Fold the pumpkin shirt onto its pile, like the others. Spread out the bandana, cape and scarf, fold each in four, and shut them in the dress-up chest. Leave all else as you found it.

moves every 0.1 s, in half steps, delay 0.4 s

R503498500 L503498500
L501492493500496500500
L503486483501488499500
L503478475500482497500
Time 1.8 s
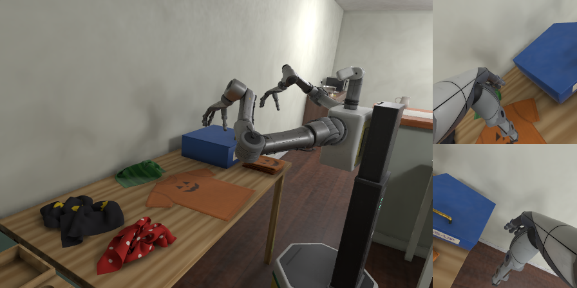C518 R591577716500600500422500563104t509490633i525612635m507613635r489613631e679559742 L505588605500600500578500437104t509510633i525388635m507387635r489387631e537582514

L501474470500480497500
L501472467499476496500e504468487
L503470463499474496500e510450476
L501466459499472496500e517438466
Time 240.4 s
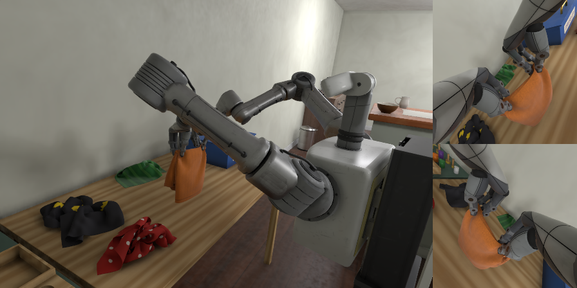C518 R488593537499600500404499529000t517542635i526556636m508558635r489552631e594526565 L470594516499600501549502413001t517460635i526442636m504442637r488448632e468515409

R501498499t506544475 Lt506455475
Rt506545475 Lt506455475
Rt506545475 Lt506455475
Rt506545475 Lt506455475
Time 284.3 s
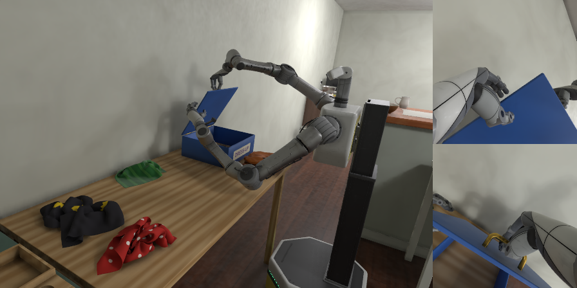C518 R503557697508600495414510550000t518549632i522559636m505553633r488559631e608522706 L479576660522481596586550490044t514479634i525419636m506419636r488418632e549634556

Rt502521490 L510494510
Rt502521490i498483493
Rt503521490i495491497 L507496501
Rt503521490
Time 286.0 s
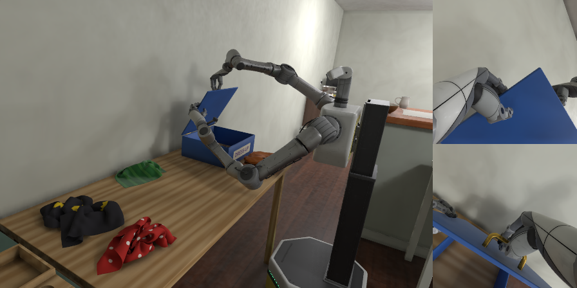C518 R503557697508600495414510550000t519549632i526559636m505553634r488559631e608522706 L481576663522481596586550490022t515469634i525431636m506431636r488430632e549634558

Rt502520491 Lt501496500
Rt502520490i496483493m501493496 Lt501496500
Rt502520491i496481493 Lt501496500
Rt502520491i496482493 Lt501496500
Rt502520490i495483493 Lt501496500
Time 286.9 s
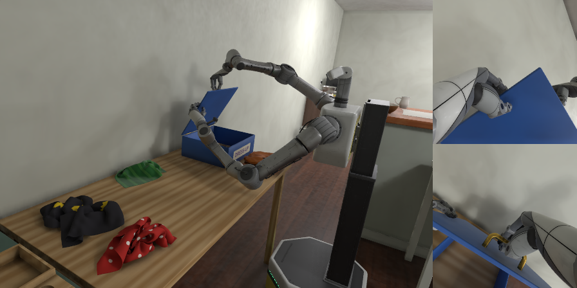C518 R503557697508600495414510550000t518549632i526560637m507553634r488559631e608522706 L481576663522481596586550490011t517459634i525431635m506431635r488430631e549634558

Rt502520490i496482492 Lt501490496i499508498m500504499r500502500
Rt502520490i496481492 Lt501486495i499510497m500505498r500502499
Rt502520490 Lt501488495m500505498r500503499
Rt502520490 Lt501489495m500505498
Rt502520490 Lt500489495
Rt502520490i498481492 Lt500489496
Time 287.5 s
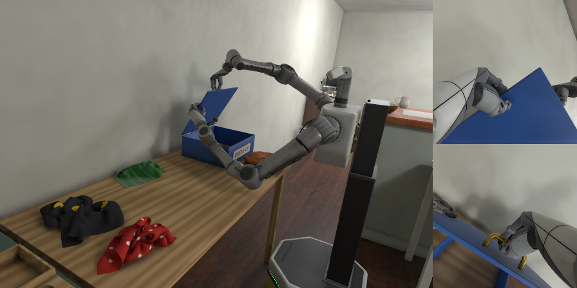C518 R503557697508600495414510550000t518549632i525559636m507553634r488559631e608522706 L481576663522481596586550490004t518453633i525432635m506432635r488431631e549634558

Rt502520490 Lt500489496
Rt502520490 Lt500489496
Rt502521491i495484494 Lt500489495
Rt502521490i495485494 Lt500489495
Rt502521490 Lt500489495
Rt502521490i495483493 Lt500489496
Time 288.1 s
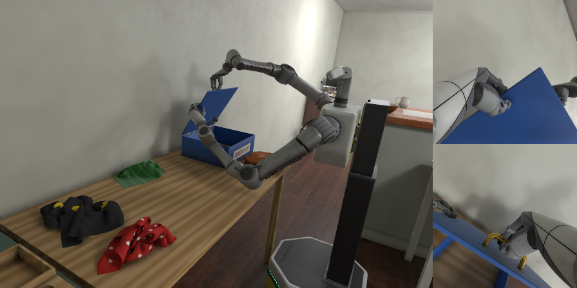C518 R503557698508600495414510550000t518549632i527558636m507553633r488558631e608522706 L481576663522481596586550490004t518453633i525433635m507432635r488431631e549634558

Rt502521490 Lt500489496
Rt502521490m499493496 Lt500489496
Rt502521490 Lt500489495
Rt503521490 Lt500489495
Rt503521490 Lt500489495
Rt503521490 Lt500489496
Rt503521490 Lt500489496
Rt503521490 Lt500489496
Rt503521490 Lt500489496
Rt503521490i493483493 Lt500489496
Rt503521490 Lt500489496
Rt503521490i495481492 Lt500489495
Rt503521490i498479491 Lt500489495e491490492
Rt503521490i496480492 Lt500489495e486482480
Rt503521490i495481492 Lt500489496e486480480
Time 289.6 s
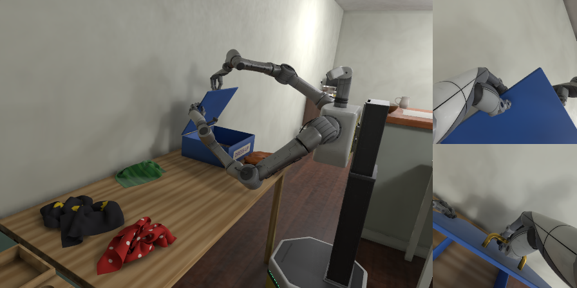C518 R503557698508600495414510550000t518549632i527559636m506553634r488558631e608522706 L481576663522481596586550490004t518453633i525433635m507433635r488431631e549634558

Rt502521490i500478491 Lt500489496e489482483
Rt502521490i500478490 Lt500489496e489482483
Rt503521490i494483493 Lt500488495e487482485
Rt503521490i495481492 L504496499t500489495e489482486
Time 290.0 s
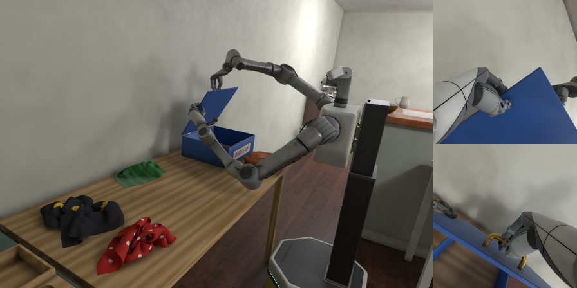C518 R503557697508600495414510550000t518549632i521559636m506553634r488559631e608522706 L481576663522481596586550490004t518453633i525433635m507433635r488431631e548633556

Rt502521490 Lt500489495e489482486
Rt502521490i498479491e496500493 Lt500489495e487478485
Rt502521490i501477490 Lt500489496e487476485
Rt502521490i499478490 Lt500489496e486472483
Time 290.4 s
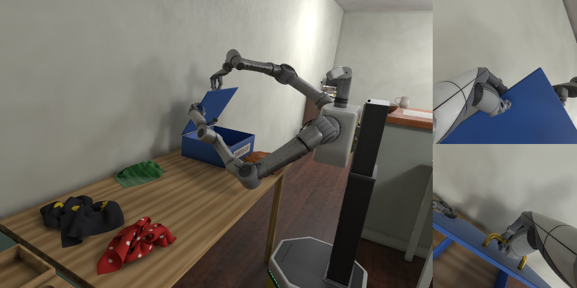C518 R503557697508600495414510550000t518548632i524559636m506553634r488558631e608522706 L481576663522481596586550490004t518453633i525433635m507433635r488431631e546630551

Rt502521490i495483493 Lt500489496e482466479
Rt502521490 L506496500t500488495e477454475
Rt502521490r500499500 Lt500488495e469434469
Rt502521490i496481492 Lt500488495e462412468
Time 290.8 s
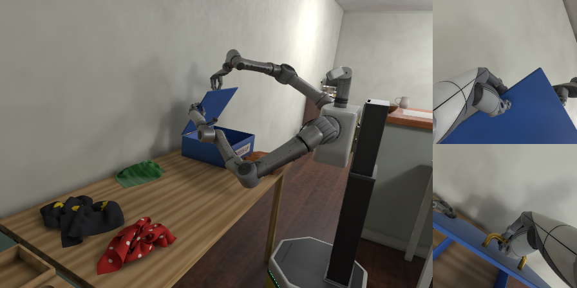C518 R503557698508600495414510550000t518548632i526558636m506553634r488558631e608522706 L481576663522481596586550490004t518453633i525433635m507433635r488432631e544626548

Rt502521490i497480491 Lt500489496e460396469
Rt502521490i498479491r500497499 Lt500489496e470414482
Rt501521490i501477490 Lt500489496
Rt501521490i500478491 Lt500488495
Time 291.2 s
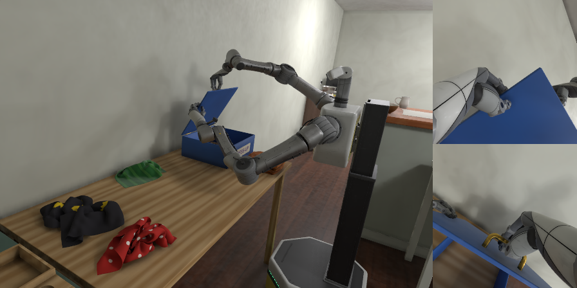C518 R503557697508600495414510550000t518549632i524559636m506553634r488559632e608522706 L481576663522481596586550490004t518453633i525433635m507433635r488432631e540618542

Rt502521490i495484494 Lt500488495
Rt502521490i496482493 Lt500488495
R507488499500500500500t501521490i497479491 Lt500489495
Rt501521490i496480491 Lt500489495
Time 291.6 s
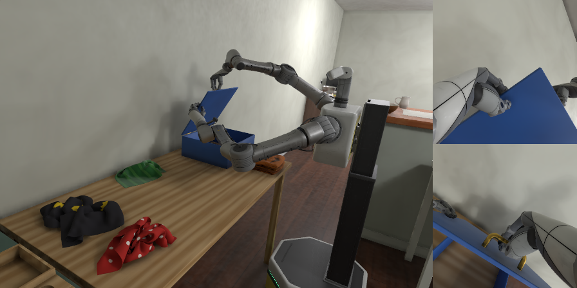C518 R503557698508600495414510550000t518548632i527558636m506553634r488558632e608522706 L481576663522481596586550490004t518453633i525433635m507433635r488432631e535602537

Rt502522490i494482493 Lt500489496
R506486497t502522490i493485494 Lt500488496
R507494496t502520491i492486495m500495497 Lt500488496
Rt501509496i499493497m500497498r500499500 Lt500488495
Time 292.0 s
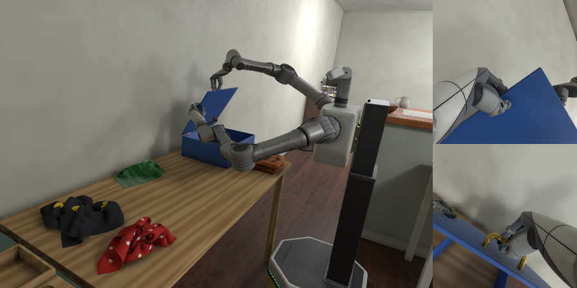C518 R503557698509599495414510550000t518548632i528559637m506552634r488558632e608522706 L481576663522481596586550490004t518453633i525433635m507433635r488432631e535602537

Rt500499500i503498499m500499500 Lt500488495
Rt500499500i502498499m499500500r500500499 Lt500488495
R507492499t500499500i501499499m500500499r500501499 Lt500488495
R507492499t500499500i501499499m500501499 Lt500488495
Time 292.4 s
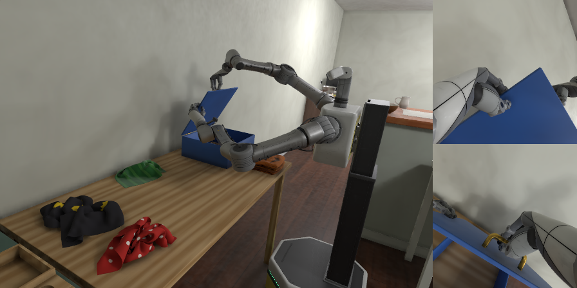C518 R503557697509599495414510550000t518549633i527559637m506552634r488558632e608522706 L481576663522481596586550490004t518453633i525433635m507433635r488432631e535602537

Rt500498500i501500499m500501499r500502500 Lt500488495
Rt499494500i500505499m500506499r500505500 Lt500488495
Rt498489501i497508499m500512500r501507499 Lt500488496
Rt498486501i495512498m500515499r501508499 Lt500488496
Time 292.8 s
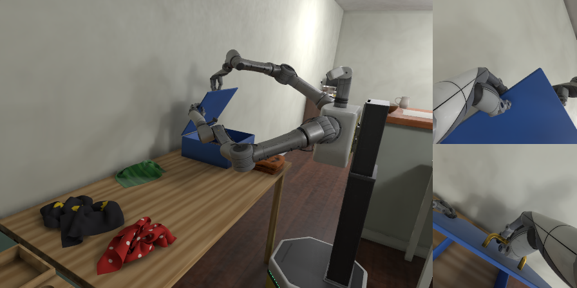C518 R503557697509599495414510550000t518547633i530560636m506554634r488560632e608522706 L481577663522481596586550490004t518454633i525434635m507433635r488432631e535602537

Rt498488501i496509500m499517500r501511499 Lt500488495
Ri497504501m500507501r500506500 Lt500488495
Rt499494501m500501502 L506492500t500487495
Rt499494501m500497501 Lt500487495i499507498
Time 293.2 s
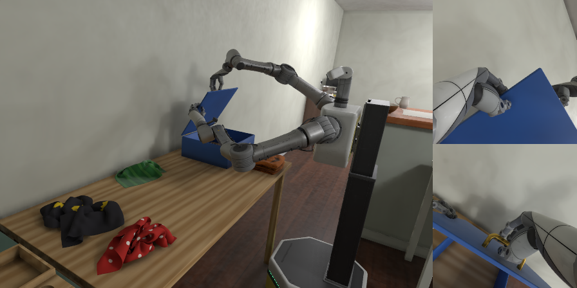C518 R503556697508600495414510550011t517538633i529567635m507564634r488566631e608522706 L481577663522481596586550490004t518454633i525434635m507433635r488432631e535602537

Rt499494501i499499500 Lt500487495
Rt499493501m500499500 Lt500487495i499506498
Lt500487495
Rt499492501 Lt500487495
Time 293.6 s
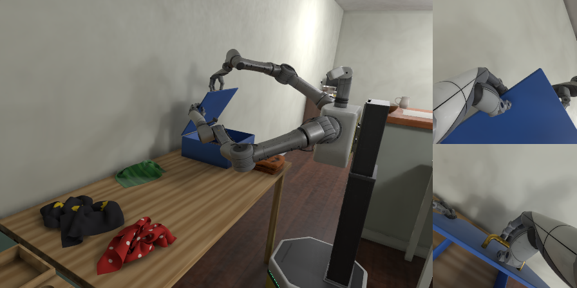C518 R503556697508600495414510550025t516532633i526573636m506574635r489574631e608522706 L481577663522481596586550490004t518454633i525434635m507434635r488432631e535602537

Lt500487495m500503499
Rt498492502 Lt500487495
Rt498491502 Lt500487495
Lt500486495
Lt500486495m499502499
Rt498491501 Lt500486495
Lt500486494
Rt498490501 Lt500486494m500502499
R508496500 Lt500486494r501500500
R506490500501500501500 Lt500485494i500505498
R506486500t498490501 Lt500485495r500501500
R506486500 Lt500486495
R504486501t499494500 Lt500485495
